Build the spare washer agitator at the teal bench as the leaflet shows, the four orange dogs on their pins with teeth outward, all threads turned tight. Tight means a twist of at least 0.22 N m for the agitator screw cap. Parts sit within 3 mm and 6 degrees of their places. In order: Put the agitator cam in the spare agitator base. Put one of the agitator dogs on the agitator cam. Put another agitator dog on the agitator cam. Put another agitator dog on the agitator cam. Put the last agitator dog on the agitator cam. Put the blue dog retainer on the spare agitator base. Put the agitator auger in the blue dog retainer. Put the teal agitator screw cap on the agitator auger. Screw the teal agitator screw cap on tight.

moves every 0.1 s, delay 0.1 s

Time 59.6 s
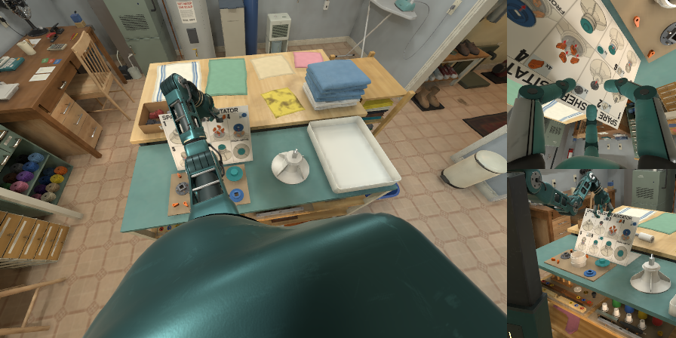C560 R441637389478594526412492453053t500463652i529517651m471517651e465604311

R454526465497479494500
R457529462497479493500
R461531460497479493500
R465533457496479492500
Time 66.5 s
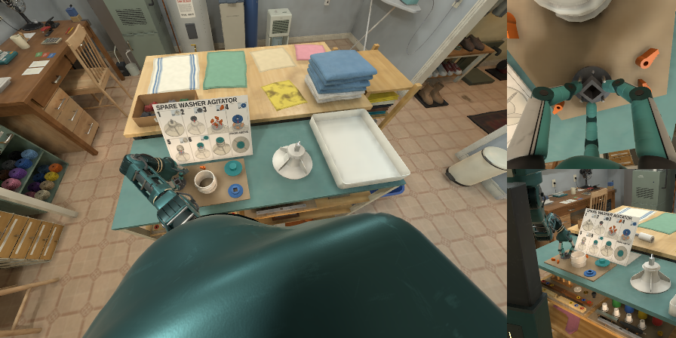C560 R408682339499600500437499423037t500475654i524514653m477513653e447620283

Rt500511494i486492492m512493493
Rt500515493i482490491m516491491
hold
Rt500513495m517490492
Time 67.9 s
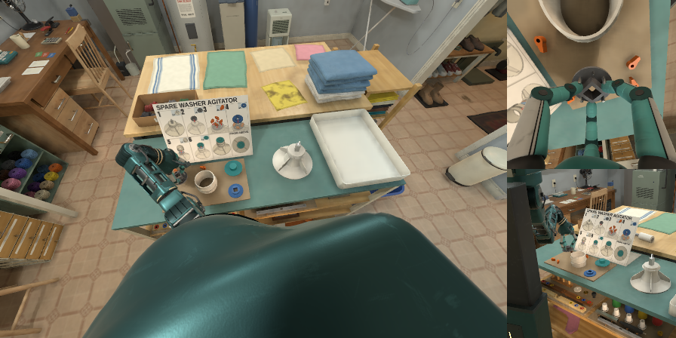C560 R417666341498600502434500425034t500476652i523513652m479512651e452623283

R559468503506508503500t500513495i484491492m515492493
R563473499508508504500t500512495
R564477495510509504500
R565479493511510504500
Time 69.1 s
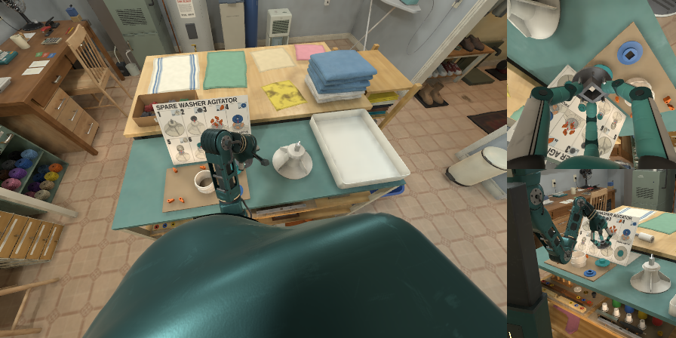C560 R493639347497596529408508462033t500476652i523513651m479512651e486637280

R559492536489510500500
R559493535489509500500
R560495532490508501500
R562496529491508502500
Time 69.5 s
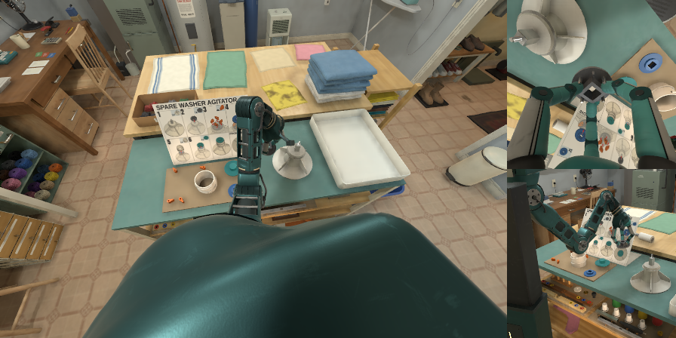C560 R517637361499599514403503474033t500476652i523513651m479512651e496626298

R561498525493508502500
R556500520496507501500
R549503516498505500500
R537507511499503500500
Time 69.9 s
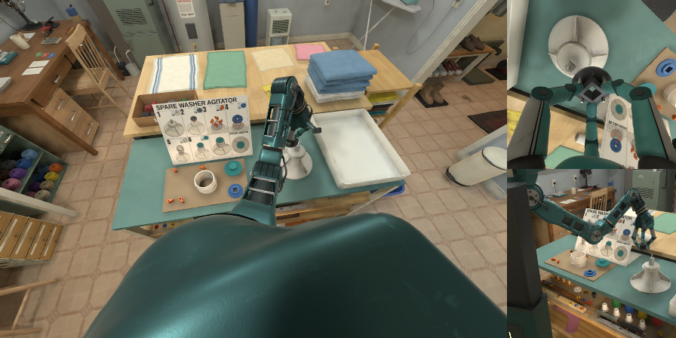C560 R541636370497600504401498484033t500476652i523513651m479512651e510613309

R525510507500502500500
R513511504
R504510502
Rt500509496i487491494m512494495
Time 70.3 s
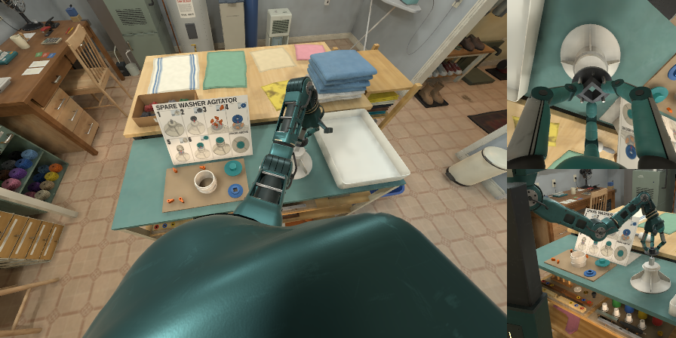C560 R551640373496600503401497486033t500476652i523513651m479512651e516608311

R499502500t500507497i489493495m509496496
Ri489493495m510496496
R500500500i489493495m510496496
Ri489493495m510496496
Ri489492495m510496496
Ri489492495m510496496
Ri489492495m510496496
Ri490492495m510496496
Ri490492495m510496496
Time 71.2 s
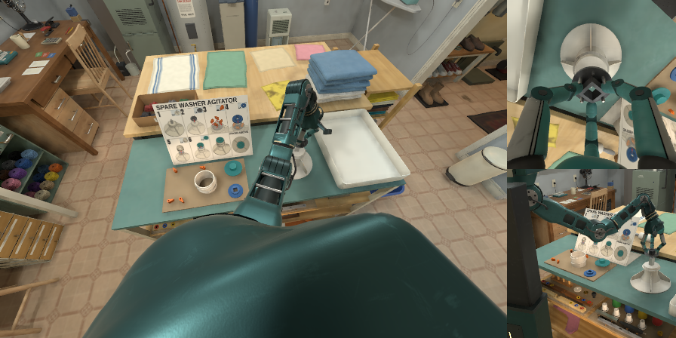C560 R551642373497600503401497486033t500476652i523513652m479512651e516609310

Ri490492495m510496496
Ri489492495m510496496
Ri489492495m510496496
Ri490492495m510496496
Ri490492495m510496496
Ri490492495m510496496
R501500500501501501500i489492495m510496496
R502501500502502502500i489492495m510496496
R502503500i489492495m510496496
R501505500i489492495m510496496
R500506500i489492495m509496496
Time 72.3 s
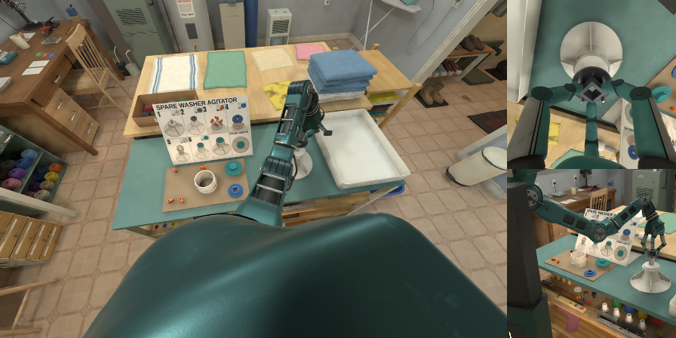C560 R551642373495600505401496488033t500476652i523513652m479512651e517609310

R500506500i489491495m509496496
R499506500i489491495m509496496
R500506500i489491495m509496496
R500506499i489491495m509496496
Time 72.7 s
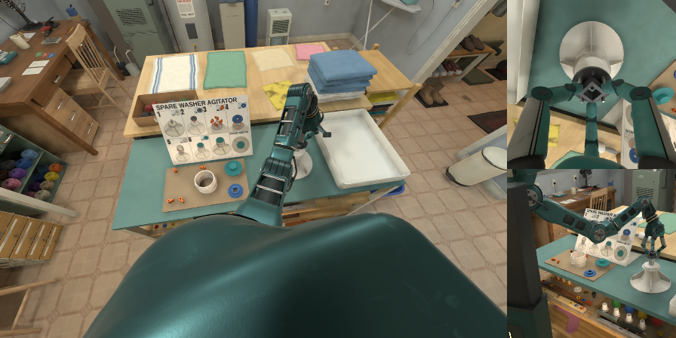C560 R551645373495600505401496488034t500476652i523513652m479512651e517610309

R500506499i489491495m509496496
R500505500i489491495m509496497
R500505500i489491495m509496497
R500505500i489491495m509497497
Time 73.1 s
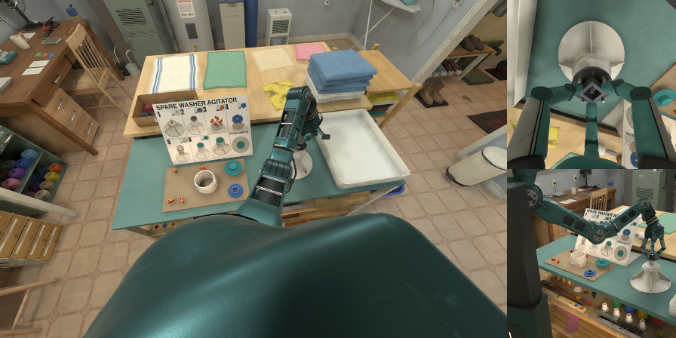C560 R551647373495600505401496488034t500476652i523513652m479512651e516611309

R500506500i489491495m509496497
R500506500i489491495m509497497
R500506500i489491495m509497497
R500506500i489491495m509497497
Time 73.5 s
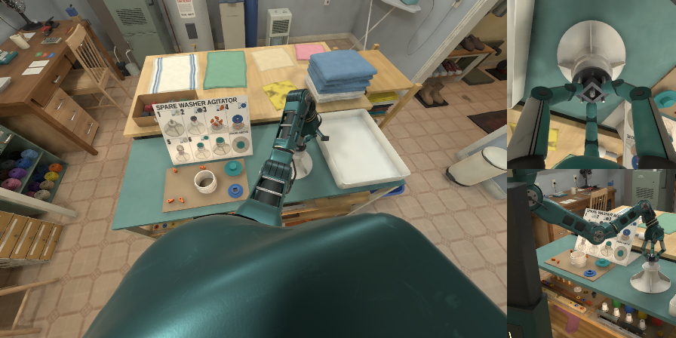C560 R551650373495600505401496488034t500476652i523513652m478512651e516611308

R500506499i489491495m509497497
R500506499i489491495m509497497
R500505500i489491495m509497497
R500506500i489491495m509497497
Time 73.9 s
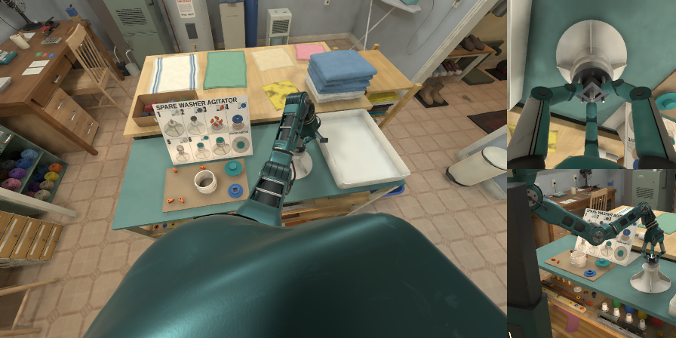C560 R551652373495600505401496488034t500476652i523513652m478512651e516612308

R500506500i489491495m509497497
R500506499i489491495m509497497
R500505500i489491495m509497497
R500505500i489491494m509497497
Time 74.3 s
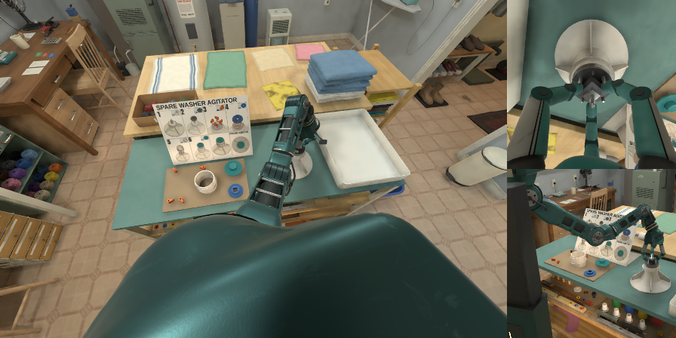C560 R551655373495600505401496488034t500476652i523513652m478512651e516613307

R500505500t500505498i492493496m506498498
Rt500502499i498498499m502499499
Rt500499500i501500500m499500500
Rt500499500i501501500m499501500
